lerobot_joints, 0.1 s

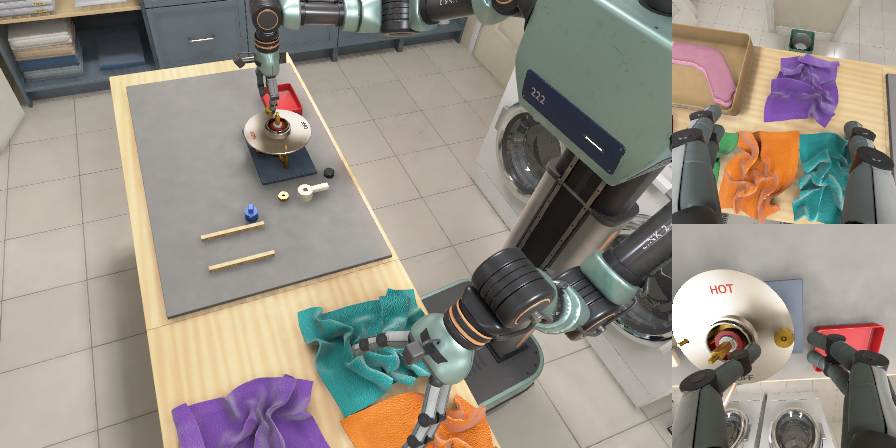R joints 15 55 73 53 -94 83, 448 -600 141, 0 0 -100, -12 -99 0, 49, tips 0 -34 146, 12 33 146, -12 33 147. L joints 24 0 113 0 -102 90, 603 238 279, 58 0 -82, 0 -100 0, 126, tips 0 75 145, 12 -74 147, -12 -74 147. Torso joints 792. Base. Camera 810 391 933, -33 -53 -78, -89 44 7
{"right_j1.pos": 14.5, "right_j2.pos": 55.0, "right_j3.pos": 73.0, "right_j4.pos": 52.8, "right_j5.pos": -94.4, "right_j6.pos": 82.9, "right_grip.pos": 39, "right_thumb_x.pos": 0.0, "right_thumb_y.pos": -33.8, "right_thumb_z.pos": 145.6, "right_index_x.pos": 11.5, "right_index_y.pos": 32.5, "right_index_z.pos": 146.2, "right_middle_x.pos": -11.5, "right_middle_y.pos": 32.8, "right_middle_z.pos": 146.5, "left_j1.pos": 24.0, "left_j2.pos": 0.4, "left_j3.pos": 113.1, "left_j4.pos": 0.3, "left_j5.pos": -101.6, "left_j6.pos": 90.1, "left_grip.pos": 100, "left_thumb_x.pos": 0.0, "left_thumb_y.pos": 75.1, "left_thumb_z.pos": 145.4, "left_index_x.pos": 11.5, "left_index_y.pos": -74.1, "left_index_z.pos": 146.5, "left_middle_x.pos": -11.5, "left_middle_y.pos": -74.1, "left_middle_z.pos": 146.5, "t1.pos": 791.7, "forward.pos": 0.0, "left.pos": 0.0, "turn_left.pos": 0.0}

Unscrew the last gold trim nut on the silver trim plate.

{"right_j1.pos": 14.3, "right_j2.pos": 55.2, "right_j3.pos": 73.2, "right_j4.pos": 52.9, "right_j5.pos": -94.4, "right_j6.pos": 82.9, "right_grip.pos": 38, "right_thumb_x.pos": 0.0, "right_thumb_y.pos": -31.8, "right_thumb_z.pos": 145.5, "right_index_x.pos": 11.5, "right_index_y.pos": 30.5, "right_index_z.pos": 146.2, "right_middle_x.pos": -11.5, "right_middle_y.pos": 30.7, "right_middle_z.pos": 146.6, "left_j1.pos": 24.0, "left_j2.pos": 0.3, "left_j3.pos": 113.1, "left_j4.pos": 0.3, "left_j5.pos": -101.6, "left_j6.pos": 90.1, "left_grip.pos": 100, "left_thumb_x.pos": 0.0, "left_thumb_y.pos": 75.2, "left_thumb_z.pos": 145.4, "left_index_x.pos": 11.5, "left_index_y.pos": -74.1, "left_index_z.pos": 146.5, "left_middle_x.pos": -11.5, "left_middle_y.pos": -74.1, "left_middle_z.pos": 146.5, "t1.pos": 791.7, "forward.pos": 0.1, "left.pos": 0.0, "turn_left.pos": 0.0}
